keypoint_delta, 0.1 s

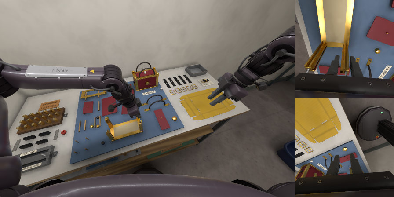R 300 374 302, -34 94 2, -8 0 -100, 27. L -54 501 306, 25 97 8, -30 0 95, 27. Base. Head 0 50. Camera 588, 0 77 64, 100 0 0

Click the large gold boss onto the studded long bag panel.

R500500500 L496484498500499501500499501 B500500500
